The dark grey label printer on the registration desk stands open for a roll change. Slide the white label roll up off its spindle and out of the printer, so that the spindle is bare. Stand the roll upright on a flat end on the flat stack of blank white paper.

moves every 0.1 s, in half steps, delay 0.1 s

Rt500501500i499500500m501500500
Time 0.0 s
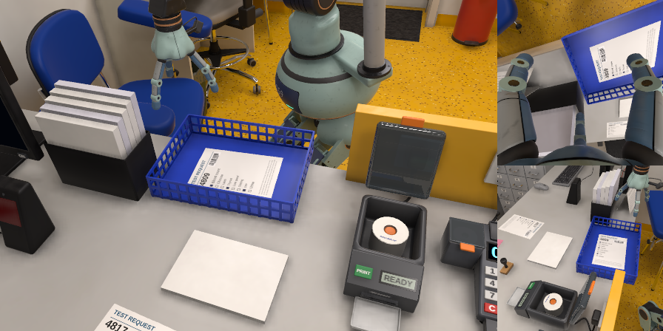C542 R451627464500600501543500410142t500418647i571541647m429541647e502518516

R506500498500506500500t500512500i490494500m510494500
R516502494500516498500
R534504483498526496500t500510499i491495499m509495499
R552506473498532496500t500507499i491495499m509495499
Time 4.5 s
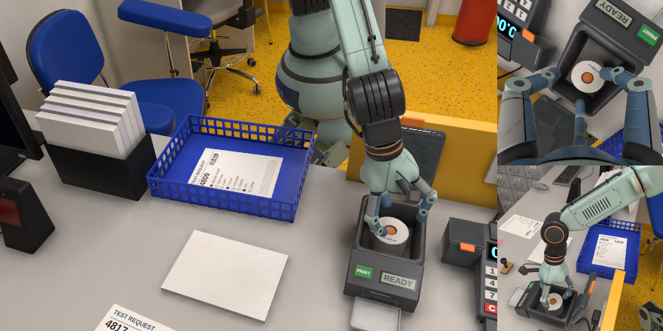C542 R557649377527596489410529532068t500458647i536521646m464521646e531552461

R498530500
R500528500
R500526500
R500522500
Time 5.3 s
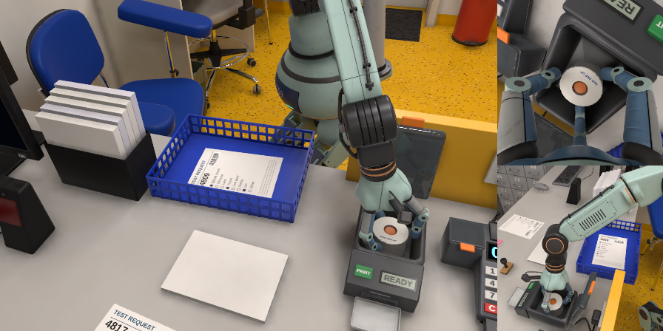C542 R556660377527596489410529533068t500458647i536521646m464521646e531557459

R502510500
hold
R500502500
Rt500505500i496498500m504498500
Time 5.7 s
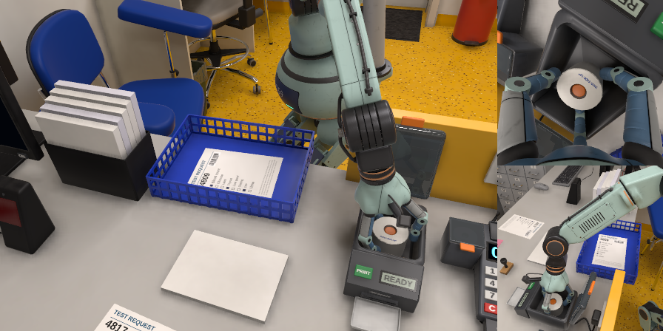C542 R557661377527596489410529533068t500458647i536521646m464521646e531558458

hold
Rt500502500i496498500m504498500
Rt500503499
Rt500508498i490494498m510494498
Rt500514496i484491495m516491495
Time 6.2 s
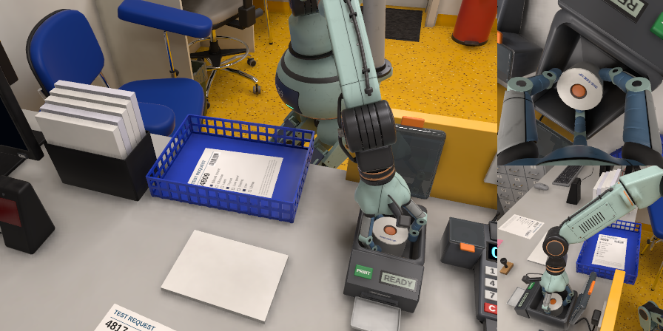C542 R557661377527596489410529533063t500461647i534520647m466520647e531558458

R500498500t500514496i483490494m517490494
R500492500
R500484500
R500476500
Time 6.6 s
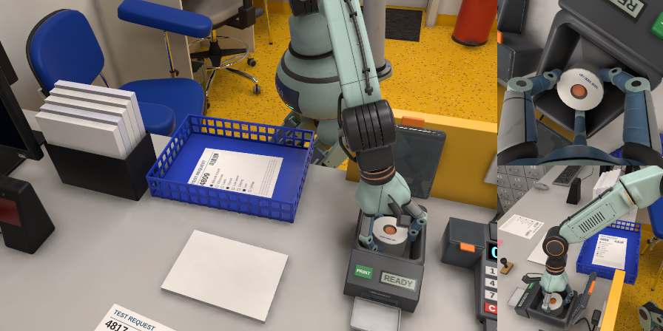C542 R557660377527596489410529533060t500463646i533519646m467519646e531557459

R500468500
R500458500
R500450500
R500446500
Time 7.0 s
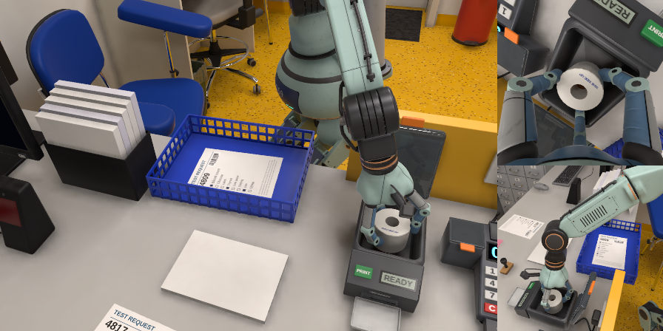C542 R557653377527596489410529533060t500463646i533519646m467519646e531553461

R500448502
R500458500
R500472500
R500488500
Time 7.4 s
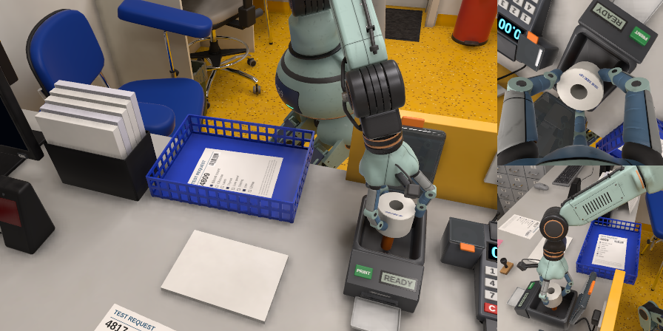C542 R556643377527596489410529533060t500463646i533519646m467519646e531549464

R500496500
Rm517492495
hold
R498500500
R486498498
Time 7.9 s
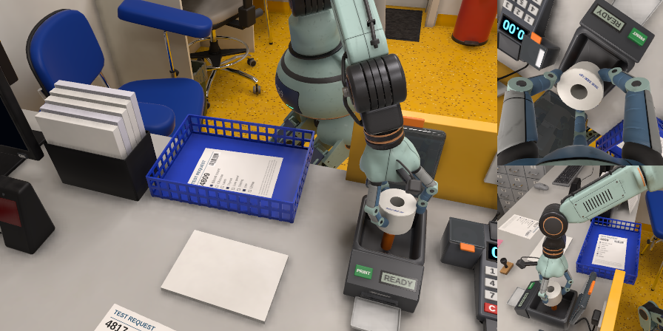C542 R556642377527596489410529533060t500463646i533519646m467519646e531549464

R470496497
R444494493500502500500
R424494489500506500500
R408492488500510500500
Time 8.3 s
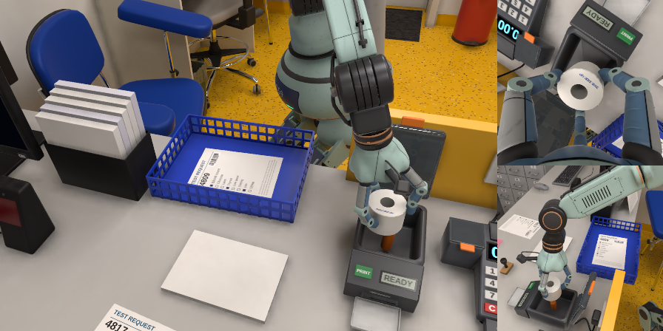C542 R548641376527596489410529534060t500463646i533519646m467519646e526550464

R398492488500514500500
R394494488500518502500
R394496486498520502500
R394498486498520502500
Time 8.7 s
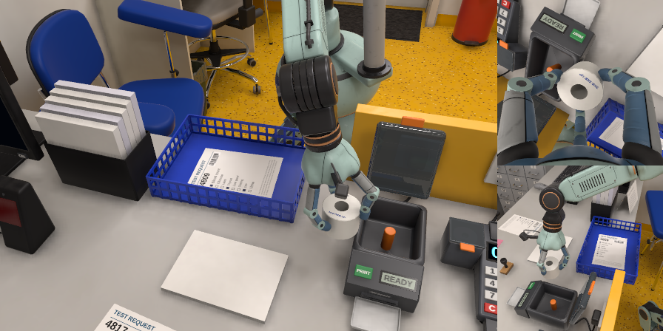C542 R525640373525596485415529544060t500463646i533519646m467519646e516552464

R394498488500522502500
R396500488500522502500
R396504486498520502500
R398518488500518502500t500512497i482491494
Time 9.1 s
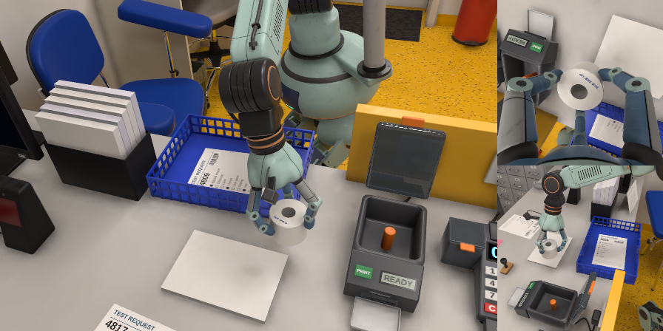C542 R502640370522596481423529557060t500463646i533519646m467519646e507558463

R404530488500516502500
R420550489500512502500
R438564491498510502500
R462564495
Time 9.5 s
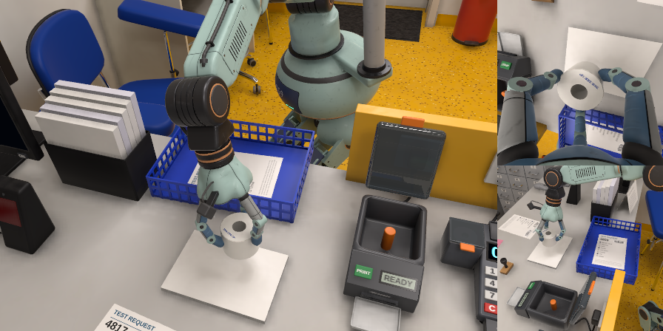C542 R482648368519596479429528565060t500463646i533519646m467519646e499571460

R482556496
R494544498500502500500
R498532500
R498524500
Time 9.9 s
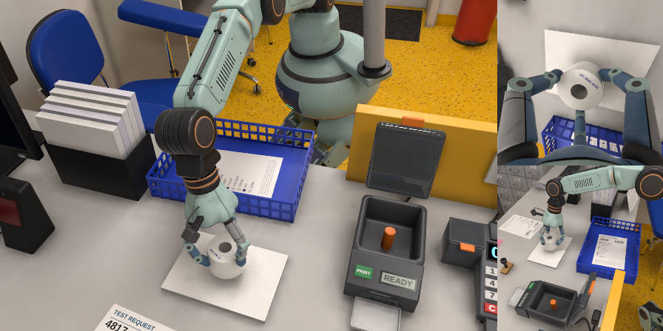C542 R478660367518596478431528566060t500463646i533519646m467519646e498577459

R500516500
R500512500
R500508500
R500504500
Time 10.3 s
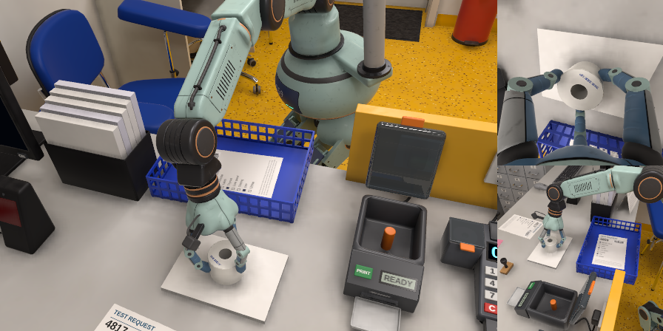C542 R478663367518596478431528566060t500463646i533519646m467519646e497578458

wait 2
Rt500506499i491495498m509496498
Rt500501500i499500500m500500501
Rt500498500i502501500m498501500
Rt500496500i503502500m496502500
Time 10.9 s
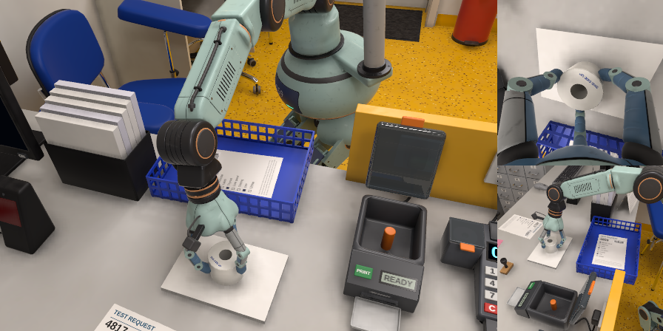C542 R478663367518596478431528566062t500462646i534520647m466520647e497579458

R500502500t500492500i506504500m493504500
Ri506504500
Ri504502500m496502500
Rm499501500
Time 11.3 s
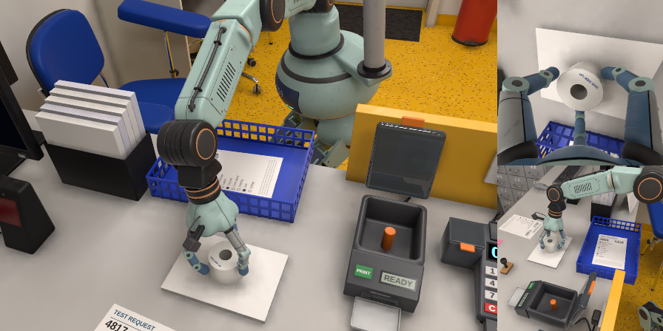C542 R478664367518596478431528566077t500454646i540523647m460523647e497579458

R500494500t500489500i509505500m491506500
R500482500t500489500i510505500m491506500
R500464500t500491500i508505500
R502446502
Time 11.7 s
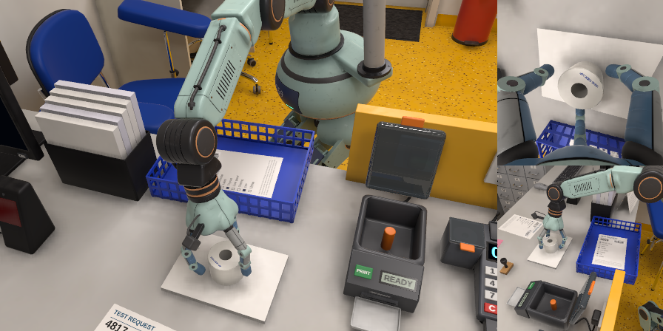C542 R478661367518596478431528566095t500444646i548528647m452528647e498576459

R504434508
R506426518m499500500
R509426528
R511434534
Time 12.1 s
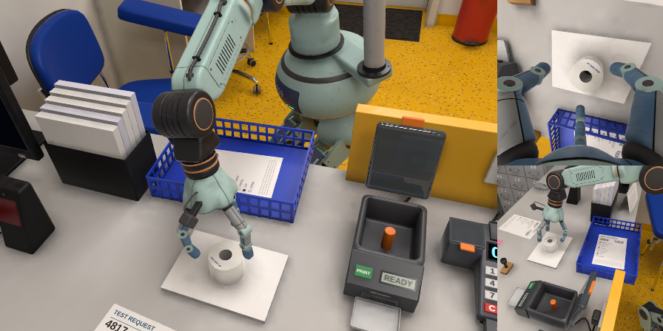C542 R479646370518596478431528566099t500442647i550529647m450529647e499564463

R509448530
R506466520
R504484510
hold
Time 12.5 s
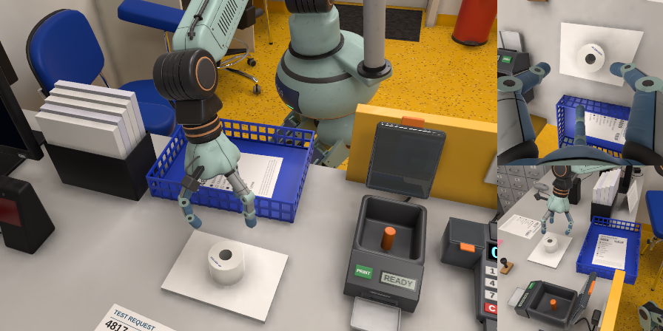C542 R481636375518596478431528566099t500442647i550529647m450529647e500555468

R500500500
hold
hold
hold
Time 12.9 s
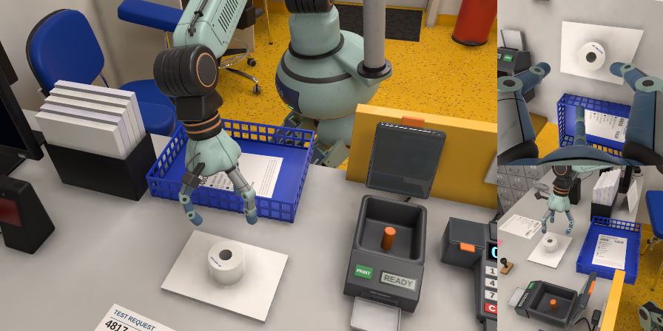C542 R481636375518596478431528566099t500442647i550529647m450529647e500555468

hold
hold
hold
hold
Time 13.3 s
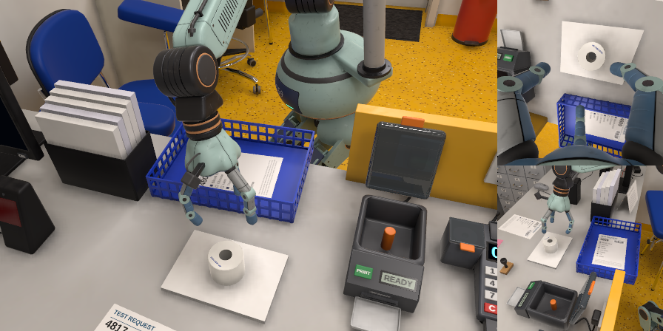C542 R481636375518596478431528566099t500442647i550529647m450529647e500555468

done
